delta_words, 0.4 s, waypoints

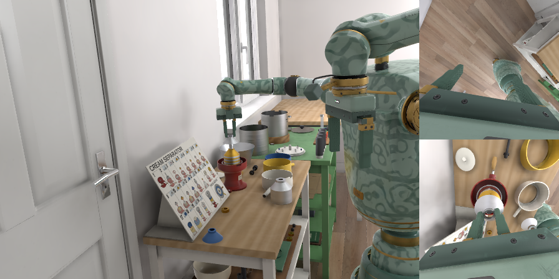R 61 413 1740, 0 100 0, 100 0 4, 25. L 259 238 764, 0 100 0, -16 0 99, 110. Base. Camera 662, -2 24 97, 100 8 0

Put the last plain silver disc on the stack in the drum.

R down 7 close 25 B500500500
